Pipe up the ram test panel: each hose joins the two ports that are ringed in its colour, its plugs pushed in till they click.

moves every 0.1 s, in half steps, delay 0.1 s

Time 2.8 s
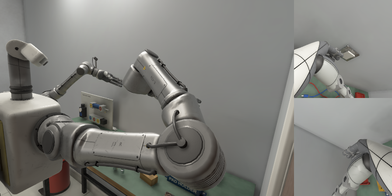C513 R539532420552518584575538446104t509490633i525612635m507613635r489613631e520540318 L451537544582524448456467416104t509510633i525388635m507387635r489387631e334578532

B499489497
B499489497
B498490496
B498490496
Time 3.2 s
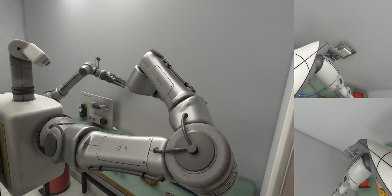C513 R543532415553518583574538445104t509490633i525612635m507613635r489613631e523540314 L456537541581524447456467417104t509510633i525388635m506387635r489387631e339578530

B498489497
B499489497
B499490497
B499491497
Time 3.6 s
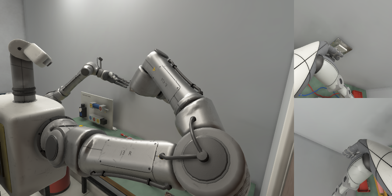C513 R547532410554518583574538444104t509490633i525612635m507613635r489613631e526540309 L461537536581524446455467417104t509510633i525388635m507387635r489387631e343578527

B498491497
B499491497
B499492498
B499493498
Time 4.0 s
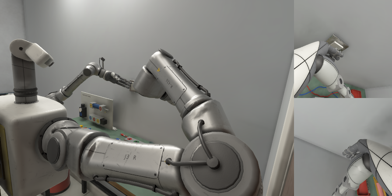C513 R550532406554518582573538443104t509490633i525612635m507613635r489613631e528540305 L465537533580524445454467418104t509510633i525388635m507387635r489387631e348578525

B499493498
B499494498
B499495499
B499496499
